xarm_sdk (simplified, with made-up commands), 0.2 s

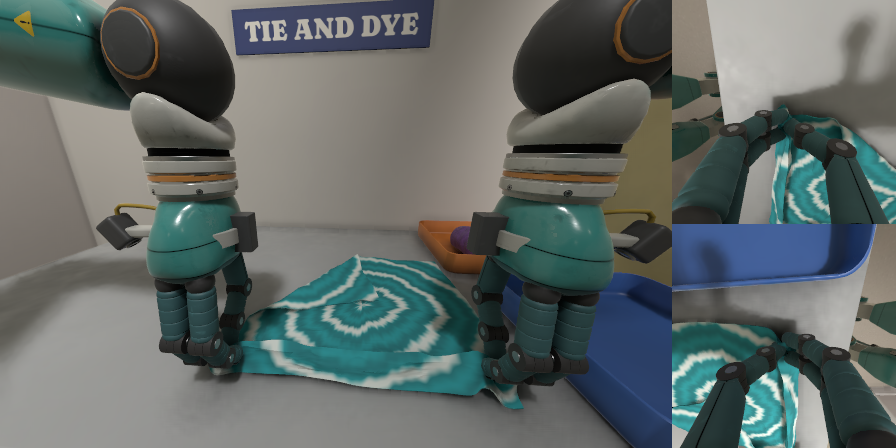R 370 -124 31, 0 1 -100, -100 -3 0, 0, tips 0 -7 147, 12 6 147, -12 7 147. L 358 136 28, -1 0 -100, 100 3 -1, 0, tips 0 8 145, 12 -3 146, -12 -4 146. Base. Head 6 17. Camera 195 9 205, 95 10 -29, 10 -99 0
right.set_servo_cartesian([369.9, -124.4, 30.6, 179.9, 0.6, -88.3])
right.set_gripper_position(0)
right.move_thumb(0.0, -6.6, 146.6)
right.move_index(11.5, 5.9, 147.3)
right.move_middle(-11.5, 6.6, 147.1)
left.set_servo_cartesian([358.4, 136.2, 28.5, -179.2, -0.1, 91.7])
left.set_gripper_position(0)
left.move_thumb(0.0, 7.8, 144.7)
left.move_index(11.5, -3.2, 146.0)
left.move_middle(-11.5, -4.1, 146.1)
base.move(0.0, 0.0, 0.0)
head.move(5.8, 17.1)

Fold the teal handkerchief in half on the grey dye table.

right.set_servo_cartesian([377.8, -120.7, 72.6, 181.0, 0.2, -90.3])
right.set_gripper_position(2)
right.move_thumb(0.0, 12.1, 137.2)
right.move_index(11.5, -7.3, 141.1)
right.move_middle(-11.5, -7.1, 140.9)
left.set_servo_cartesian([376.3, 141.0, 70.5, -180.7, -0.3, 89.7])
left.move_thumb(0.0, -7.5, 137.1)
left.move_index(11.5, 7.9, 140.8)
left.move_middle(-11.5, 6.7, 141.0)
base.move(0.0, 0.1, 0.0)
